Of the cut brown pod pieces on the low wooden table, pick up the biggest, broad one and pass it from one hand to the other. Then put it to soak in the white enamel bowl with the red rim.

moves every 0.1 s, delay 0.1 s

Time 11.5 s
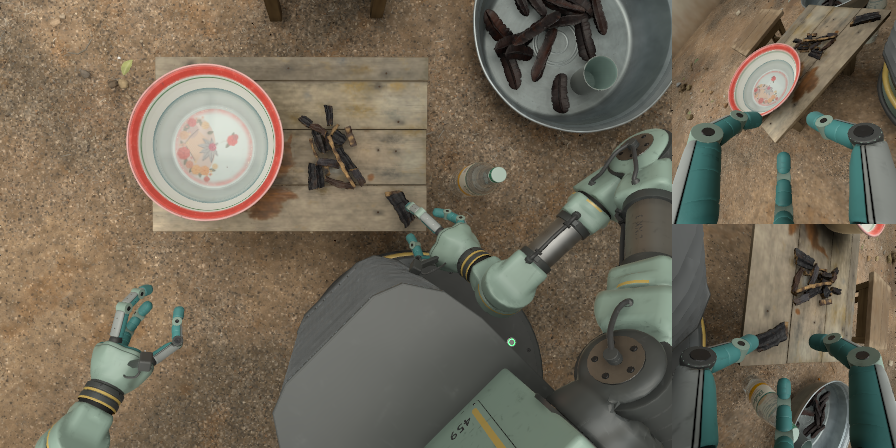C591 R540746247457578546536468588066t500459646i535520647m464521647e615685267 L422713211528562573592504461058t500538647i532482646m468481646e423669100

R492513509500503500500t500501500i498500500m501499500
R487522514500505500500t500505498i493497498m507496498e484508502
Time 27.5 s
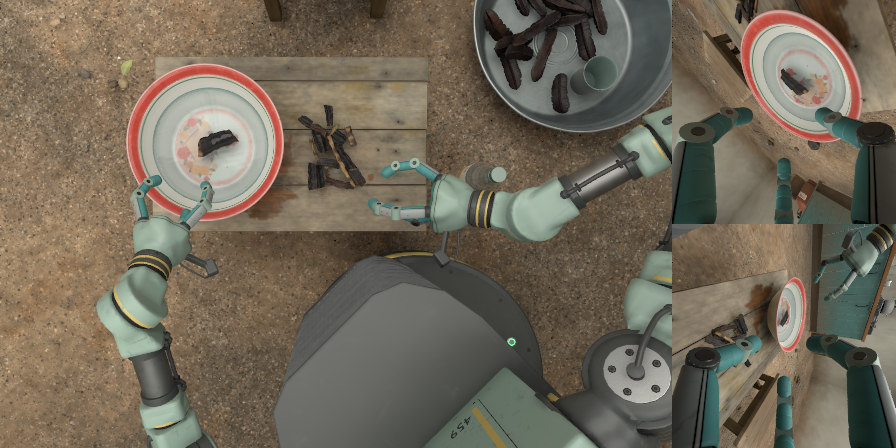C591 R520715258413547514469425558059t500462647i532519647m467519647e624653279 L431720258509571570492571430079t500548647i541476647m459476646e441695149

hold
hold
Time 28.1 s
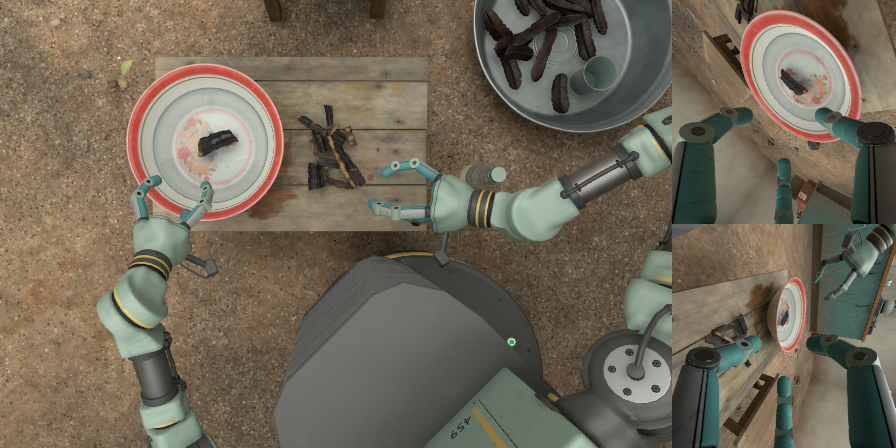C591 R520715258413547514469425558059t500462647i532519647m467519647e624653279 L431720257509571570492571430079t500548647i541476647m459476646e441695149

hold
hold
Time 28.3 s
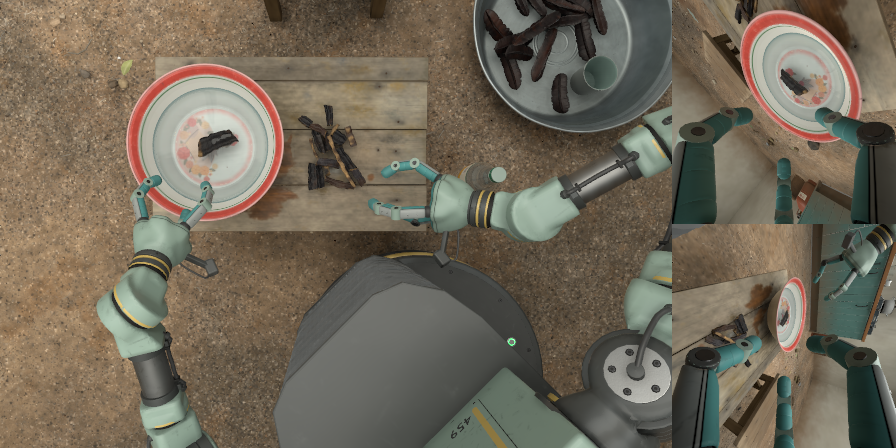C591 R520715258413547514469425558059t500462647i532519647m467519647e624653279 L431720257509571570492571430079t500548647i541476647m459476646e441695149

hold
hold
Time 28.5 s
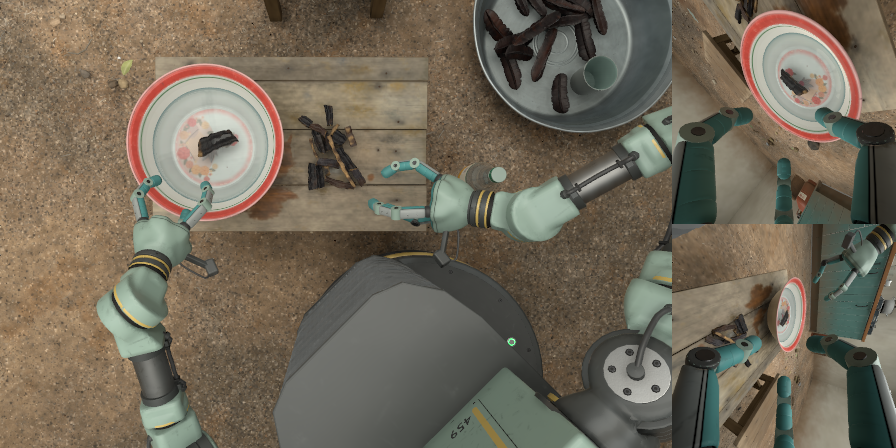C591 R520715258413547514469425558059t500462647i532519647m467519647e624653279 L431720257509571570492571430079t500548647i541476647m459476646e441695149

done
